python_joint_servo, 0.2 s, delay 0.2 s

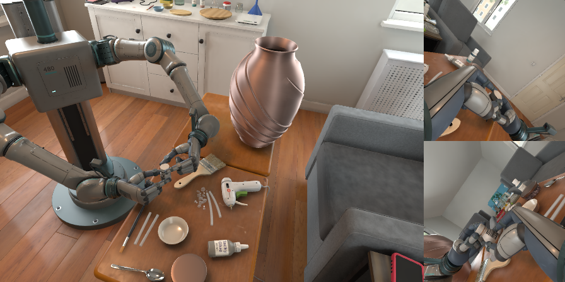R joints 94 15 51 64 -91 44 92, 711 94 85, 7 99 10, 100 -7 1, 5, tips 16 29 121, 15 67 123, 7 32 71, -8 28 64, -17 31 57. L joints 111 23 20 57 -128 69 122, 710 105 120, -13 -98 -14, -99 13 -1, 1, tips 15 -33 121, 15 -66 123, 7 -32 73, -8 -28 66, -16 -31 57. Torso joints 526. Camera 1169 -124 661, -57 49 -65, 62 78 5
right.servo_j([1.632, 0.257, 0.888, 1.114, -1.588, 0.761, 1.609])
right.gripper.move(0.005)
right.move_thumb(0.016, 0.029, 0.121)
right.move_index(0.015, 0.067, 0.123)
right.move_middle(0.007, 0.032, 0.071)
right.move_ring(-0.008, 0.028, 0.064)
right.move_little(-0.017, 0.031, 0.057)
left.servo_j([1.934, 0.401, 0.343, 1.002, -2.228, 1.206, 2.132])
left.gripper.move(0.001)
left.move_thumb(0.015, -0.033, 0.121)
left.move_index(0.015, -0.066, 0.123)
left.move_middle(0.007, -0.032, 0.073)
left.move_ring(-0.008, -0.028, 0.066)
left.move_little(-0.016, -0.031, 0.057)
torso.move(0.526)

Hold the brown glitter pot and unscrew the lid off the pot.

right.servo_j([1.607, 0.308, 0.987, 1.271, -1.166, 0.763, 1.102])
right.gripper.move(0.000)
right.move_thumb(0.023, 0.072, 0.095)
right.move_index(0.026, 0.016, 0.095)
right.move_middle(0.007, 0.032, 0.070)
right.move_ring(-0.008, 0.028, 0.063)
left.servo_j([2.042, 0.512, 0.411, 1.281, -1.987, 0.896, 1.994])
left.gripper.move(0.000)
left.move_thumb(0.022, -0.072, 0.096)
left.move_index(0.026, -0.016, 0.096)
left.move_middle(0.007, -0.032, 0.070)
left.move_ring(-0.008, -0.029, 0.064)
left.move_little(-0.016, -0.031, 0.058)
torso.move(0.527)
